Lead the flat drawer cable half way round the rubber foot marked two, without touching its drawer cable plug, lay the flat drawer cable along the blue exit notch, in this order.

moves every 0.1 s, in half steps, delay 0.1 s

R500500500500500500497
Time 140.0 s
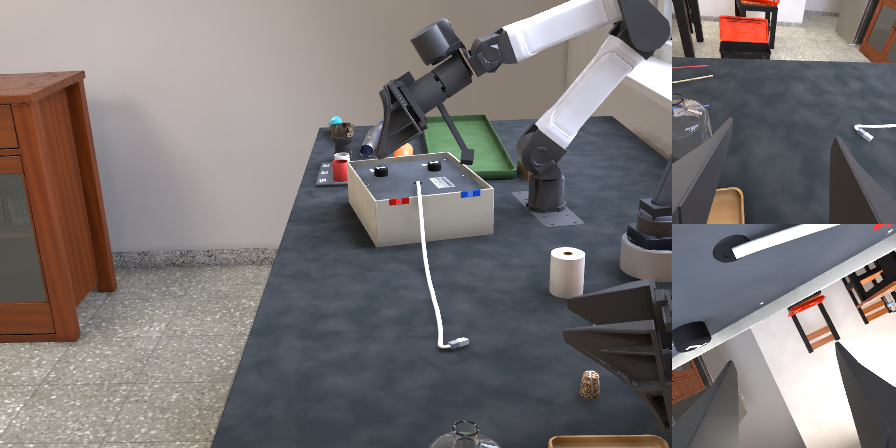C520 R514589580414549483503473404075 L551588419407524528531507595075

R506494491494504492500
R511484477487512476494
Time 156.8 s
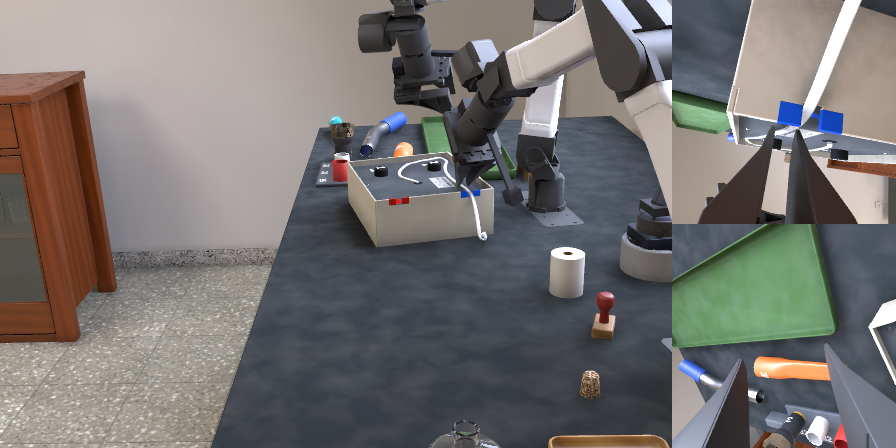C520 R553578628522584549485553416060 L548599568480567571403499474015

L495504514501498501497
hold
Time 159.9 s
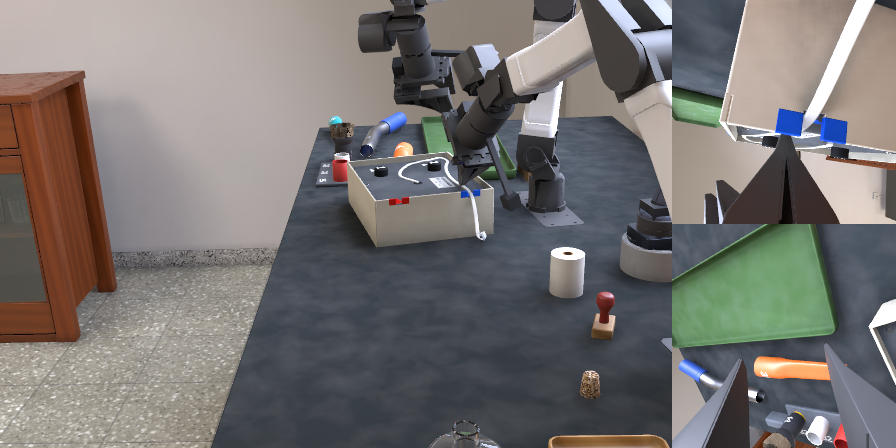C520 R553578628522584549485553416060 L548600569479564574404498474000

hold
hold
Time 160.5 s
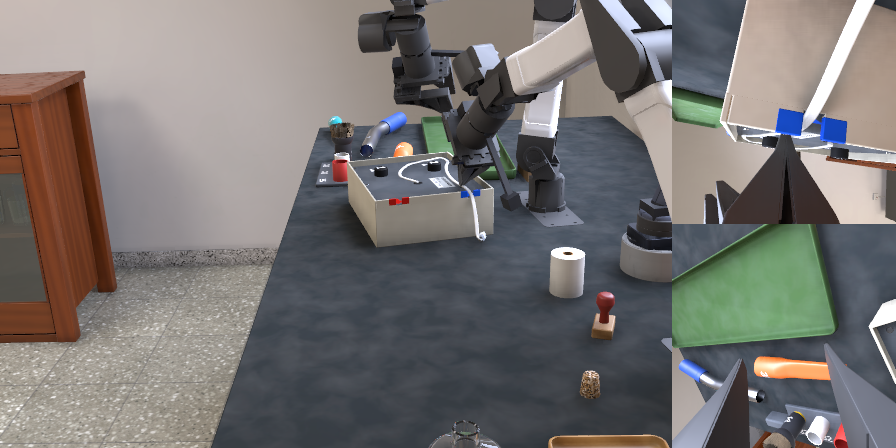C520 R553578628522584549485553416060 L548599569479565573404499474000

L507442470494502497500
L510446446
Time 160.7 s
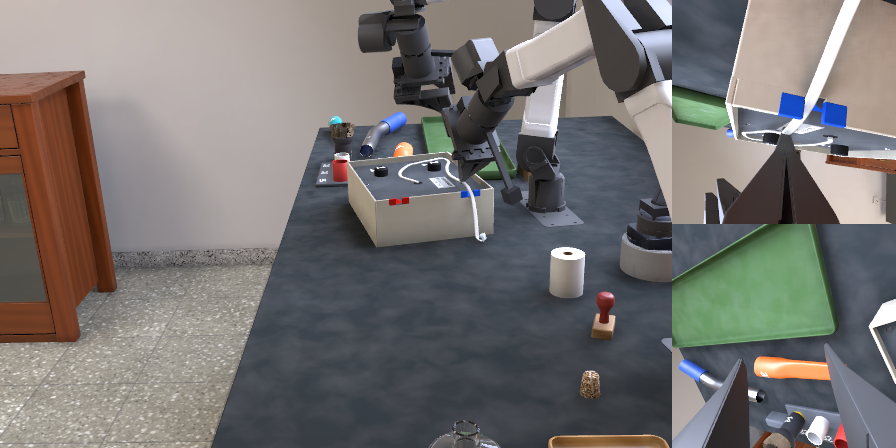C520 R553578628522584549485553416060 L548597569479566572404499474000

L516452426493504499500
L517456413496506499500
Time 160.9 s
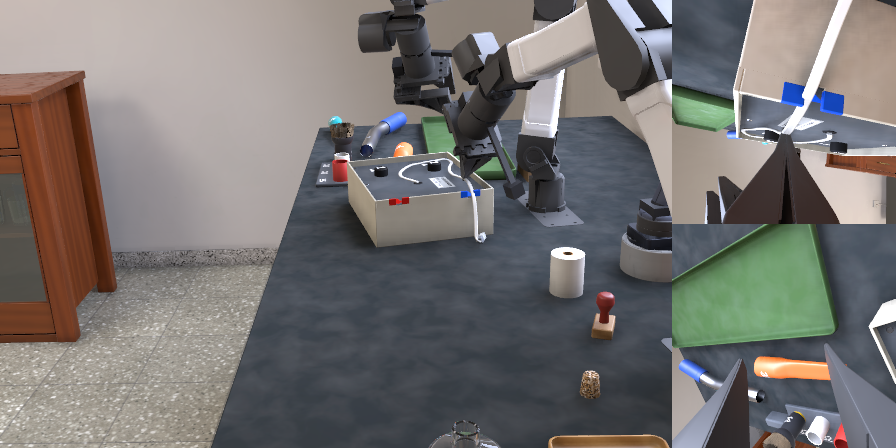C520 R553578628522584549485553416060 L549595567480567571404499474000

L517472405496506499500
L517488405494506497500
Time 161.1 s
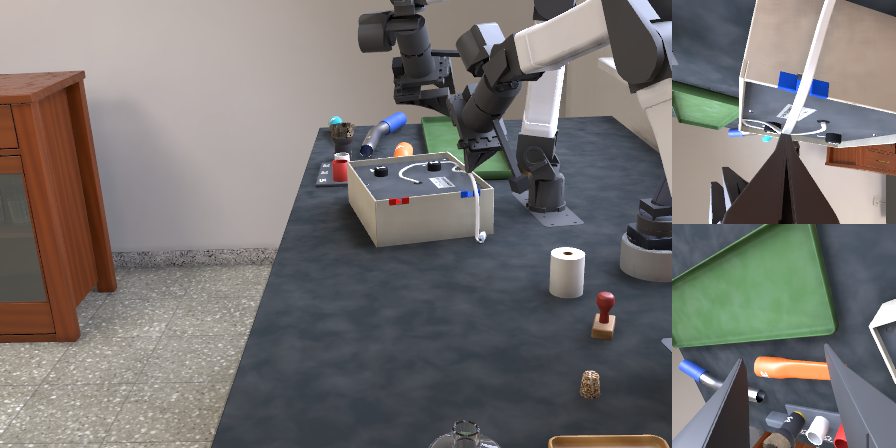C520 R553578628522584549485553416060 L549591561480567571403498474000

L518500412493508499500
L517500425494508497500
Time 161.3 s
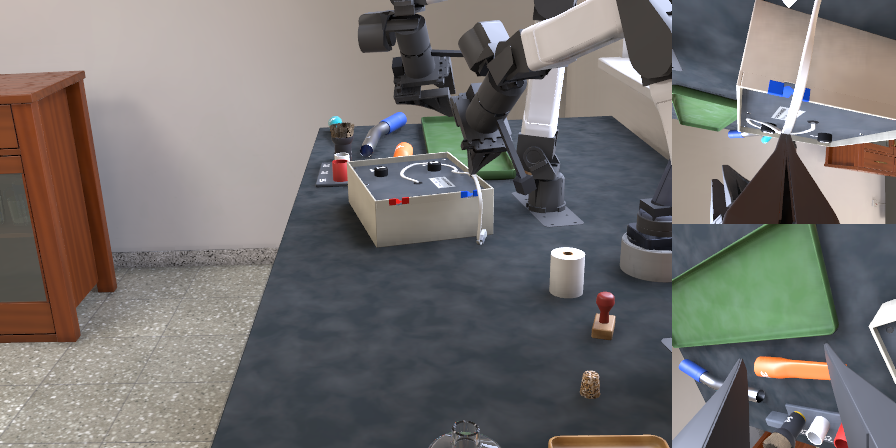C520 R553578628522584549485553416060 L550591554480569570403498474000

L514496436496508499500
L513492446
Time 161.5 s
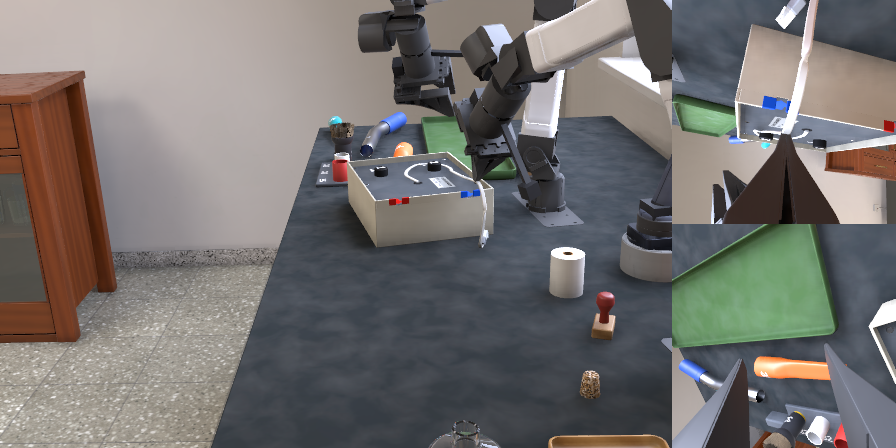C520 R553578628522584549485553416060 L551592549481570569403498475000

L511490457
hold
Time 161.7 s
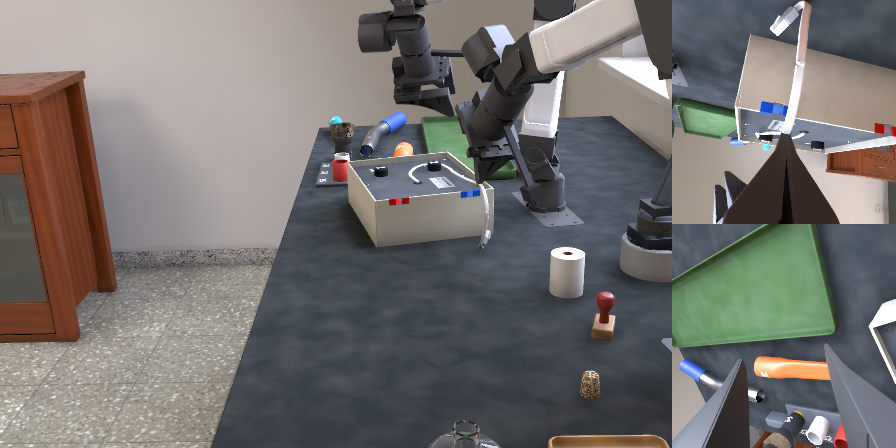C520 R553578628522584549485553416060 L551592546482570569403498476000

L508494480499504499500
hold
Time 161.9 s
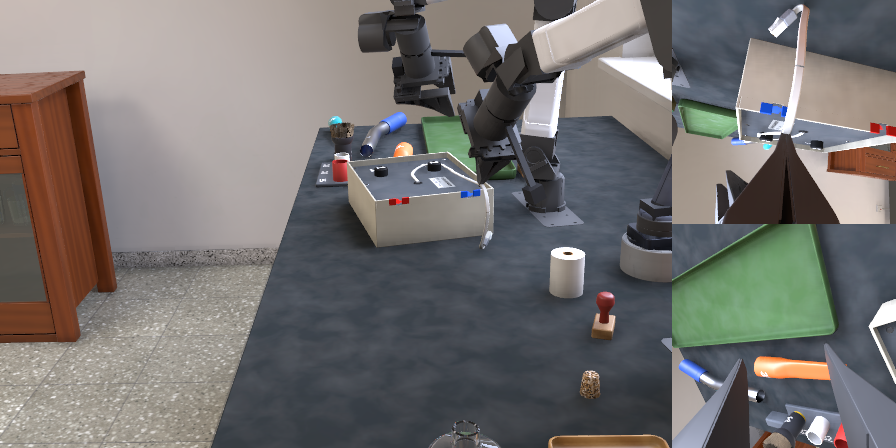C520 R553578628522584549485553416060 L551592544482570569403498477000

hold
hold
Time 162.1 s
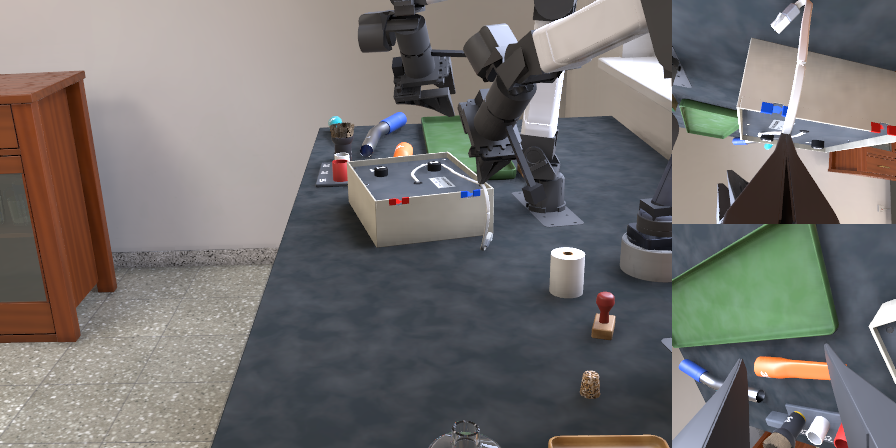C520 R553578628522584549485553416060 L552592544482570569403497477000

L505506477
L506514467
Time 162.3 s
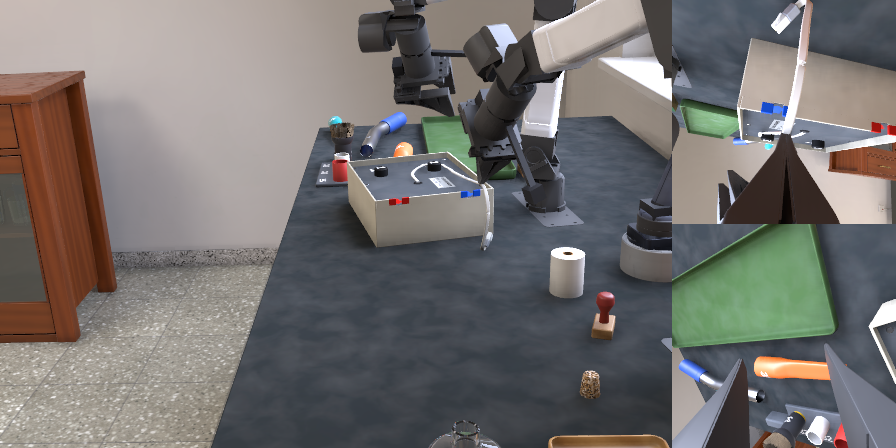C520 R553578628522584549485553416060 L552592544482570569403497477000

L508526463
L508530466
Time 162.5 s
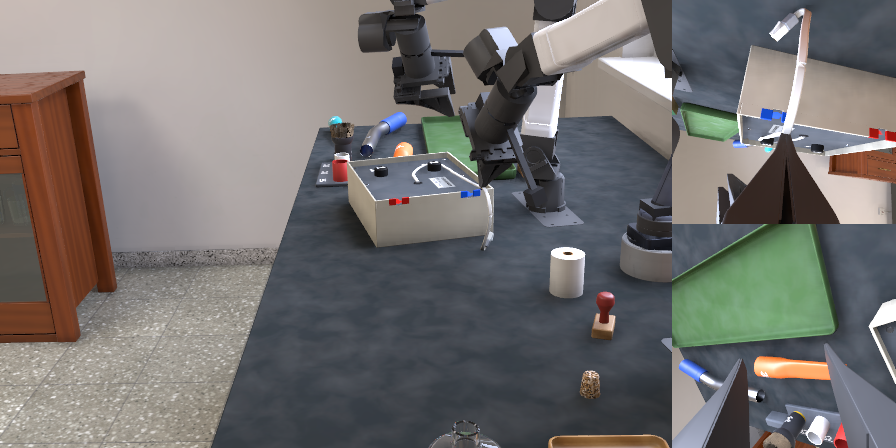C520 R553578628522584549485553416060 L552594543483571568403498478000

L504528473
L502530474
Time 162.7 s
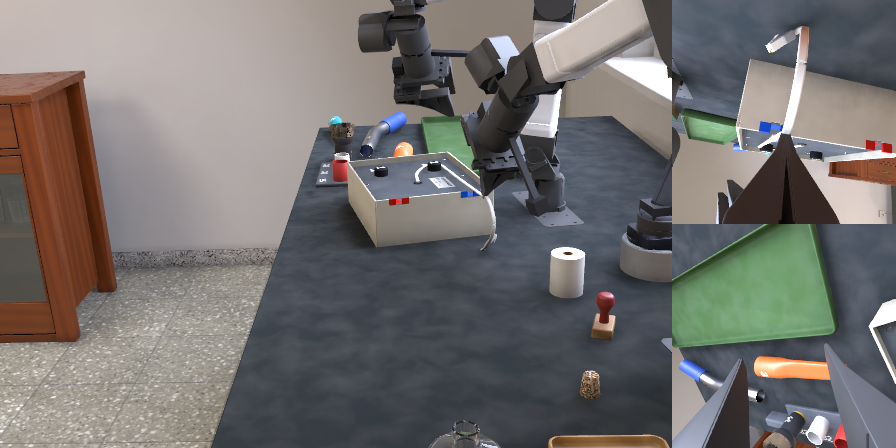C520 R553578628522584549485553416060 L553596541483571568402498478000

L498534476
L498540476
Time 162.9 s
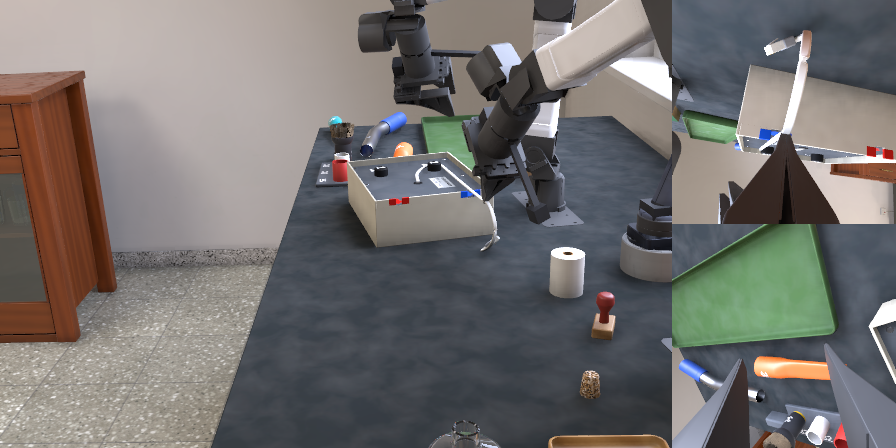C520 R553578628522584549485553416060 L553598541483570570402498479000

L500544477
L501546476
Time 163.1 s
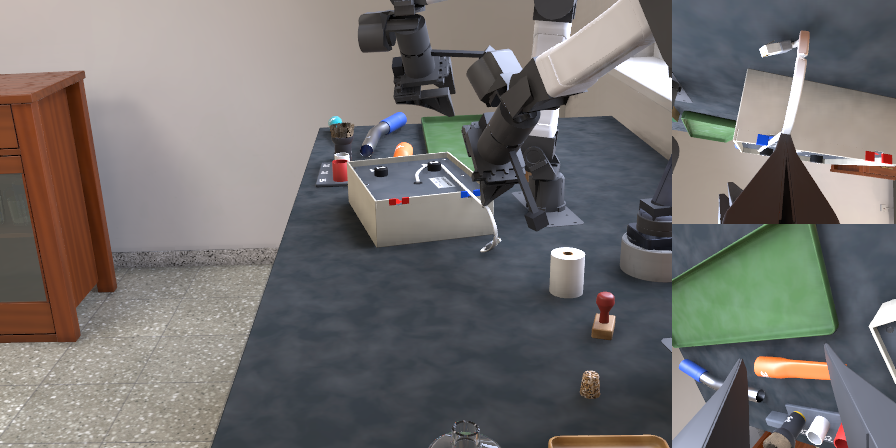C520 R553578628522584549485553416060 L552600541483569571402498479000

L504542476
L504538476
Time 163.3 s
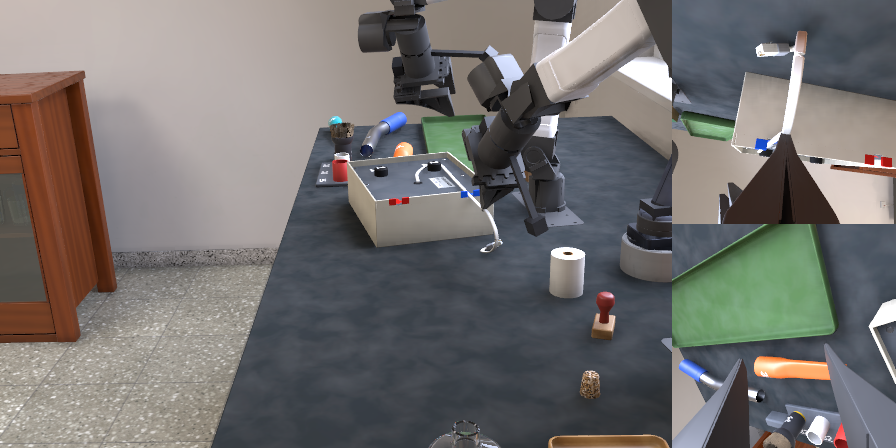C520 R553578628522584549485553416060 L552601541482568572402497479000

hold
hold
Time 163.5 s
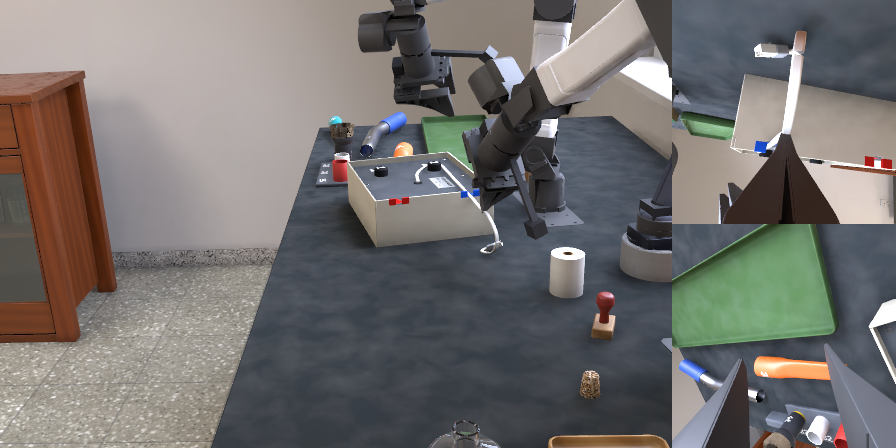C520 R553578628522584549485553416060 L552601541482567572402497479000

hold
L507544473480498492500
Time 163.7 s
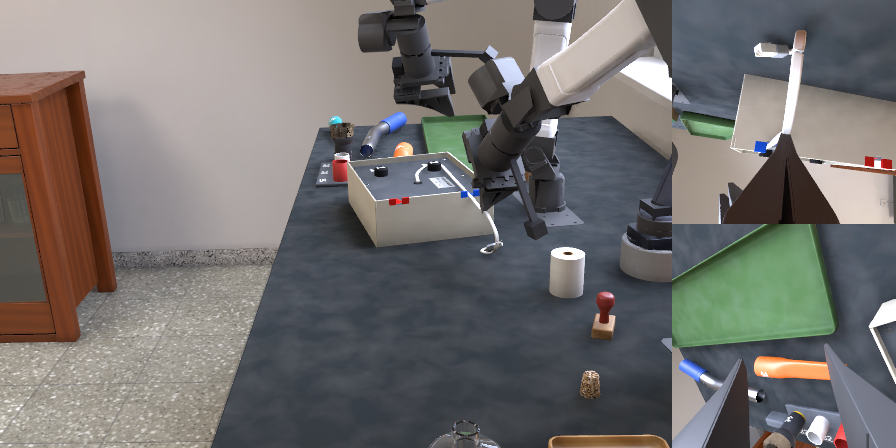C520 R553578628522584549485553416060 L552601541482567572402497479000

L508554472472498492526
L508556472470498491500
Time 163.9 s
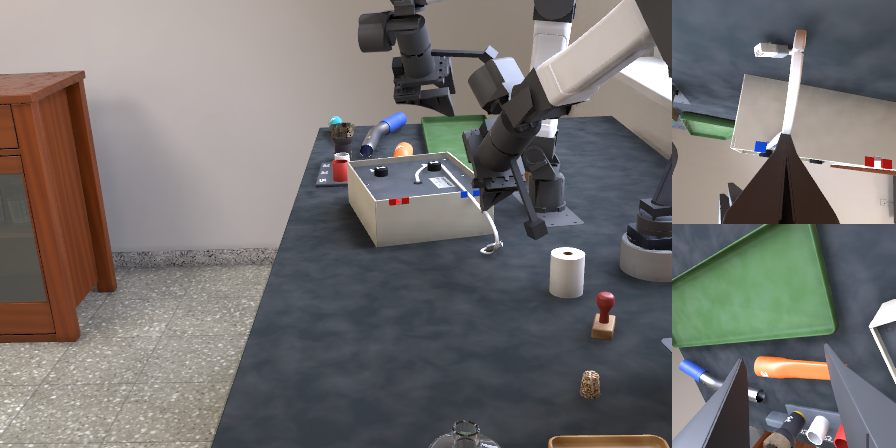C520 R553578628522584549485553416060 L552602541482567572402497479000

hold
hold
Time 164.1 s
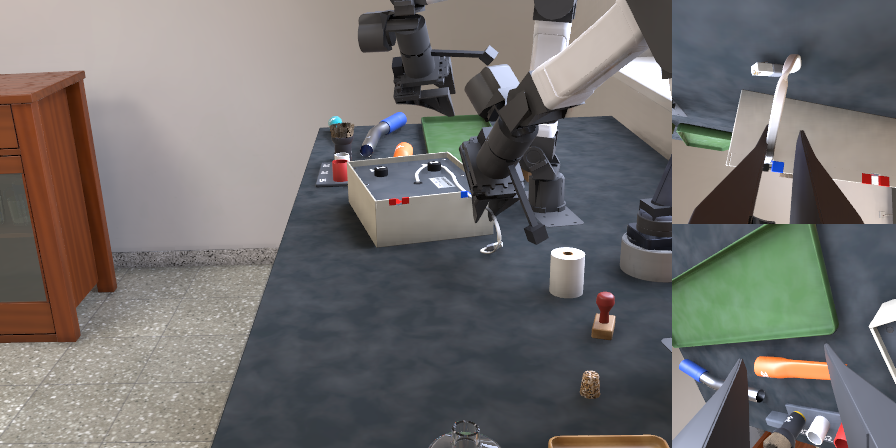C520 R553578628522584549485553416060 L552607539483572567402498478026

hold
hold
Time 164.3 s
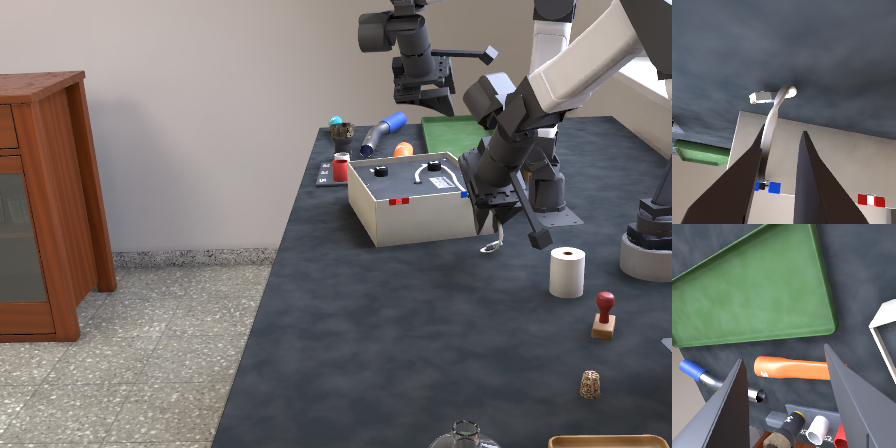C520 R553578628522584549485553416060 L553609537484576564403499477026

L494498500
L494480500
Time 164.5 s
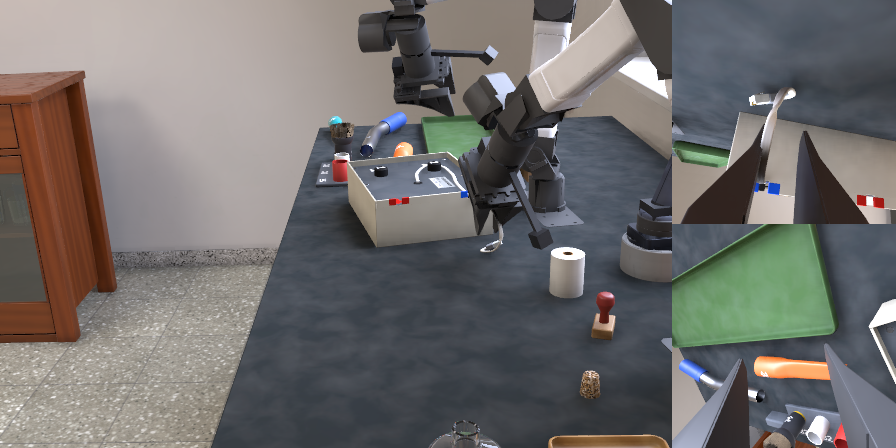C520 R553578628522584549485553416060 L553609537484576563403499477026

L497458500496502501505
L499434499499502501500
